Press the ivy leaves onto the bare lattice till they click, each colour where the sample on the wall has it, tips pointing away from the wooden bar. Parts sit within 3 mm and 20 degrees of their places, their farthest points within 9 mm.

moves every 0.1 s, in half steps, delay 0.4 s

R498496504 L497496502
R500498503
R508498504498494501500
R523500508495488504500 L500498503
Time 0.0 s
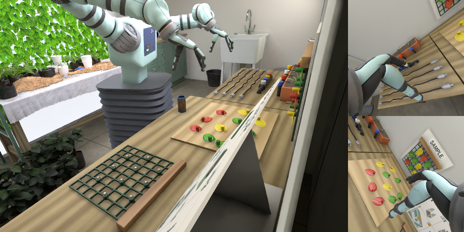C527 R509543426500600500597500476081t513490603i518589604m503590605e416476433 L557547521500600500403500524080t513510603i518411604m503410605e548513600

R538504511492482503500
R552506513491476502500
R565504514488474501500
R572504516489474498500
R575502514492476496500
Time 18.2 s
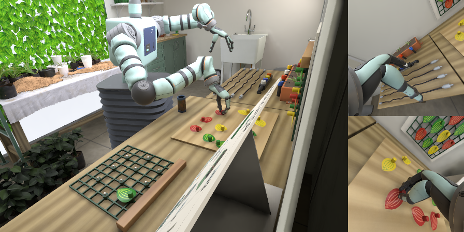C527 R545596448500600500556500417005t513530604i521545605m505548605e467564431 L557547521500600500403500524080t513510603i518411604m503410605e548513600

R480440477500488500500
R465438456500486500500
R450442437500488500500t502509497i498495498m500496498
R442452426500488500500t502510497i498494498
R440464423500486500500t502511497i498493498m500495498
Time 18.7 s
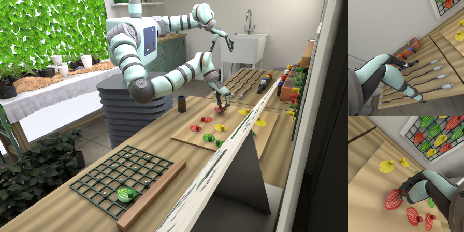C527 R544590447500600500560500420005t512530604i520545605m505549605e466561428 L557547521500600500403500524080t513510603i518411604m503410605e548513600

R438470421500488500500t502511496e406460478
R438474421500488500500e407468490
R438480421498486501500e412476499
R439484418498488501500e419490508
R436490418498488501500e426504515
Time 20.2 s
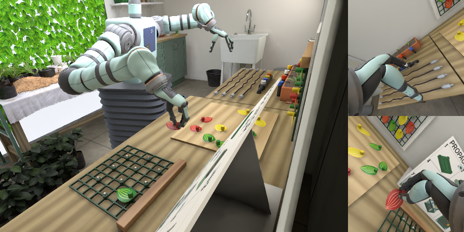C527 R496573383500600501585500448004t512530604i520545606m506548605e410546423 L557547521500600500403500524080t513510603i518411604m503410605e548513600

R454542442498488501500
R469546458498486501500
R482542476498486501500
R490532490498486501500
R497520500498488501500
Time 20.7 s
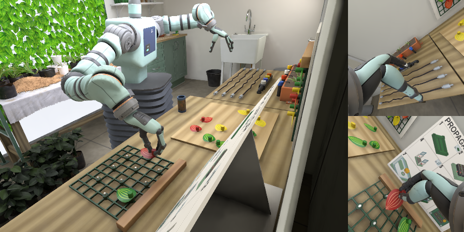C527 R479581361500600501591500459004t512530604i520545606m506548605e412550424 L557547521500600500403500524080t513510603i518411604m503410605e548513600

R500508503t502509498i499494498
R498498504500498500500t502507498i499495498m499496498
hold
R500496503
hold
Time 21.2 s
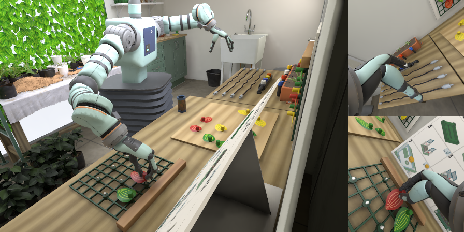C527 R474592354500600501596500471004t512530604i520545606m506548605e418553423 L557547521500600500403500524080t513510603i518411604m503410605e548513600

R498500501499506498500
R497504502499512496500
R495508504
R498508504500504500500
R500502503
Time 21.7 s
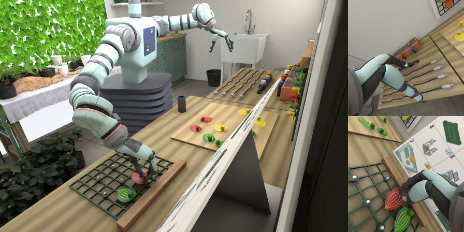C527 R474592354500600501596500472005t512529604i520545606m505548605e419553423 L557547521500600500403500524080t513510603i518411604m503410605e548513600

Rt502509497
hold
hold
R500500503500496500500i499494498
R500504503t501510497
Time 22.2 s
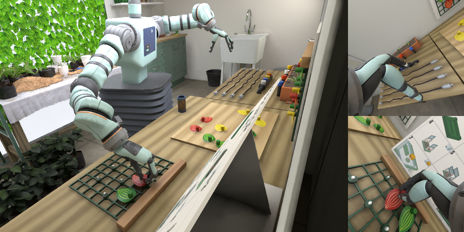C527 R474595354502600501594499466005t512529604i520545606m505548605e418555424 L557547521500600500403500524080t513510603i518411604m503410605e548513600

R498508501500498500500
R497514502m500496498
R497514502t501511496i498494497
R497512502500500500500
Ri498495498
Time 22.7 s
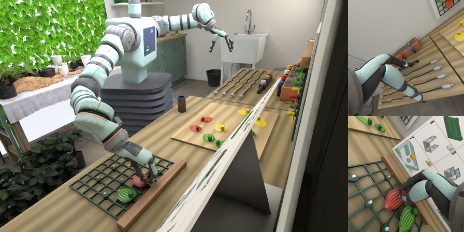C527 R474595354502600501595499468004t513530604i521545606m505548604e418555424 L557547521500600500403500524080t513510603i518411604m503410605e548513600

hold
Rt501508498i499496499m500496499
R498506501t500503499i500498499m500499499
R498502501t500499500i500500499m500501500
R498496501t500499500i500501500m500502500
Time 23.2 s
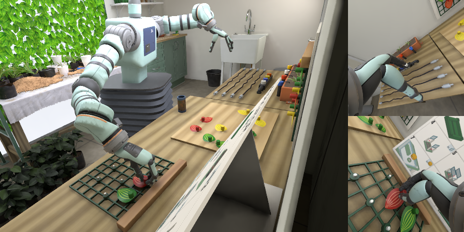C527 R474596354502600500595498468004t512530604i520544605m505548604e419556424 L557547521500600500403500524080t513510603i518411604m503410605e548513599

R497492502t500498500i500502500m500502500
R497486502t500498500i500503500m500503500
R500476503t500494500i500508500m500506501
R502460506500494500500t500492500i501512500m500508501
R507446510500488500500t501494500i499511500
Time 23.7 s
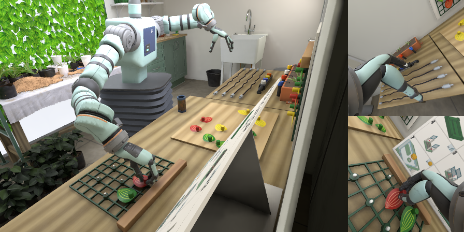C527 R474596354502600500595498468006t512529604i521545605m505549604e419555424 L557547521500600500403500524080t513510603i518411604m503410605e548513600

R522434519500486500500i499506500m501504501
R537426532500486500500
R552430543500484500500
R563438550500484500500t500499501
R569448556500486500500
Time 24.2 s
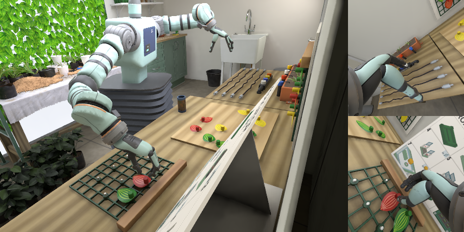C527 R475588355502600501596499472023t512521604i521557605m505557605e418552423 L557547521500600500403500524080t513510603i518411604m503410605e548513600

R573456558502486499500e529488488
R576462561502484499500e536492488
R577468562500484500500
R580474563502484499500
R580478563500484497500
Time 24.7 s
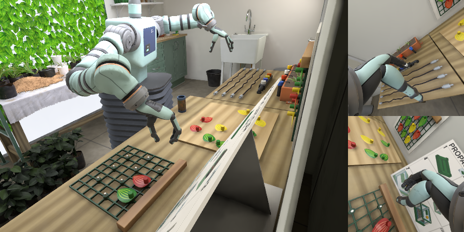C527 R490571366501600500599499486026t513520604i520559605m506559606e419545419 L557547521500600500403500524080t513510603i518411604m503410605e548513600

R580482563500486497500
R580484563500486500500
R581490564500484500500
R581494564500484497500e574512502
R582496563500484497500
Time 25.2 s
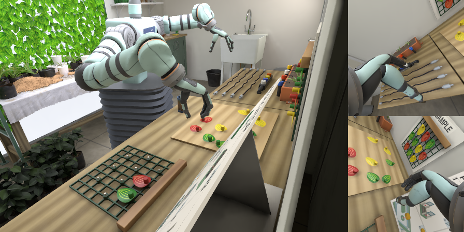C527 R512564383500600500600500501026t513520605i520558605m506559606e430541416 L557547521500600500403500524080t513510603i518411604m503410605e548513600

R582500563502486499500
R581504564502486499500
R581508564499484498500
R578516564499484498500
R577522562499486498500
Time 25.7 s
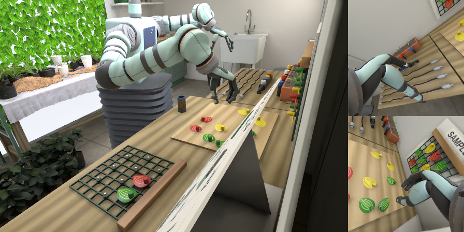C527 R535563399500600500599500516026t513520605i520558605m506559606e447541415 L557547521500600500403500524080t513510603i518411604m503410605e548513600

R576528561499486498500
R573536558499484498500
R563546550500484497500
R550554543500486497500
R533554530500486500500
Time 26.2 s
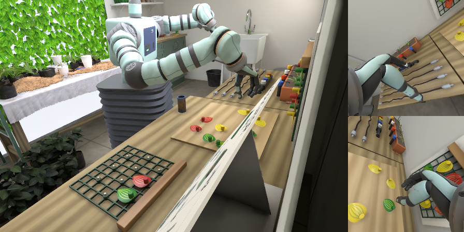C527 R558567416499600500596501530026t513520605i520558605m506559606e469545421 L557547521500600500403500524080t513510603i518411604m503410605e548513600

R518548517498486501500
R507534510499486498500
R501522504499486498500
R498508504
hold
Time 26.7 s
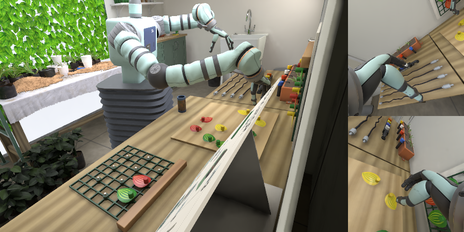C527 R574581428499600501590500543026t513520605i520558605m506559606e485550432 L557547521500600500403500524080t513510603i518411604m503410605e548513600

hold
hold
hold
R497514500t500504500i500498500m500497500
R496530501500498500500t500506500i500495500m500494500
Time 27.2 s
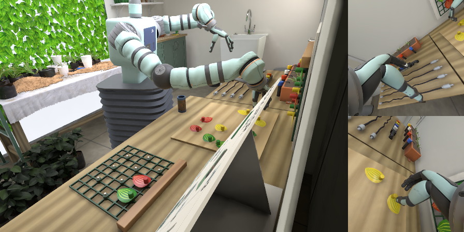C527 R575587429500600500586500551026t513520605i520558605m506559606e487551435 L557547521500600500403500524080t513510603i518411604m503410605e548513600

R497532502t500506500
R497528502t500505500i500495500m500494500
R497518502499500498500t500505500i500495500m500494500
R498510501t500505500i500495500m500494500
R497504502t500505500i500495500m500494500
R498500504t500506500i500495500m500494500
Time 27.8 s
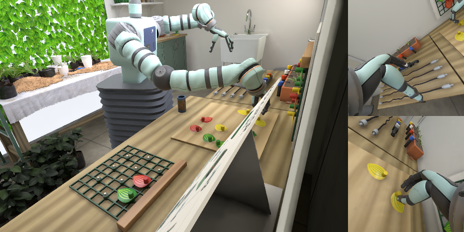C527 R575592429499600500585500552020t513523605i520556605m506555606e487553436 L557547521500600500403500524080t513510603i518411604m503410605e548513600

Rt500504499i500499500m500498499
Rt501509497i499498499m499497498
Rt501513495i499496498m499496497
Rt501513495i499494498m499495497
Rt501513495i499492497m500493497
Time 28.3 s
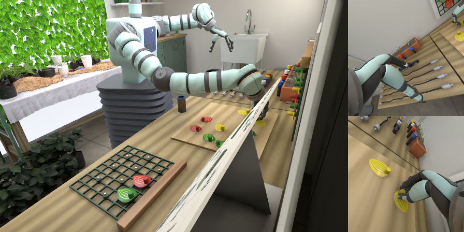C527 R575596429500600500585500552007t513529605i520549606m506547606e487554437 L557547521500600500403500524080t513510603i518411604m503410605e548513600

R497492502
R497484502t501512496
R496470501500504500500
R492456499500512500500
R481442492500522500500
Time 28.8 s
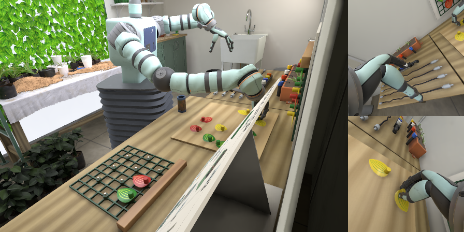C527 R575596429500600500585500552004t513531604i521549606m505546605e487554437 L557547521500600500403500524080t513510603i518411604m503410605e548513600

R468436481500530500500
R456440475502532499500
R449448468502534499500
R445456466500536500500e444494469
R441464464500536500500
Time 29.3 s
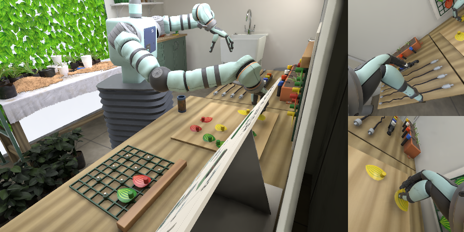C527 R574589428500600500589500546004t513531604i521549605m506546605e483553433 L557547521500600500403500524080t513510603i518411604m503410605e548513600

R438470461500536500500
R438472461501536502500
R437476460501536502500
R437482460500536500500
R437484460500536500500
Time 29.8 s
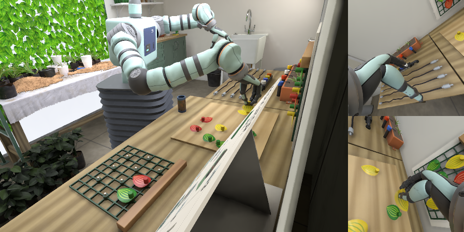C527 R559575418501600500599499512004t513531604i521549605m506546605e466550423 L557547521500600500403500524080t513510603i518411604m503410605e548513600

R434486459501536502500t502513495
R434490459500538503500e447482492
R434492459498536501500
R436494458500536500500
R436496458500536500500
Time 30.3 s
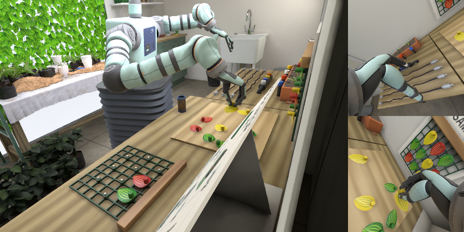C527 R542570407501600500597499477004t513531604i521549605m506546605e448544416 L557547521500600500403500524080t513510603i518411604m503410605e548513600

R434498459498536501500
R434500459500536503500
R434504459500538503500
R434506459500538500500e466504508
R434508459500536500500
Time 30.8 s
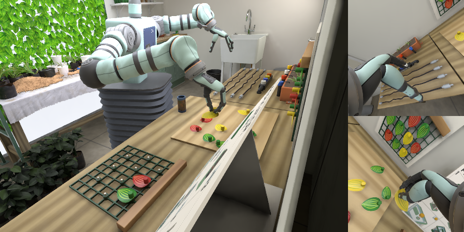C527 R524568394501600500583499444004t513531604i521549605m506546605e432539415 L557547521500600500403500524080t513510603i518411604m503410605e548513600

R436512461498536501500
R437518460498536501500
R438522461498536501500
R440526463498538501500
R442530463500538500500t503512496i497492497
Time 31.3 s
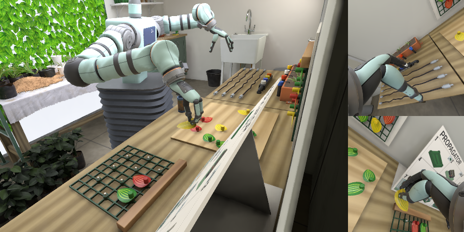C527 R506570382501600501558500419004t513531604i521549605m506546605e420537417 L557547521500600500403500524080t513510603i518411604m503410605e548513600

R446538465500536500500
R453546470498536501500
R466550481500534503500
R477546490498530501500
R488532497498524501500
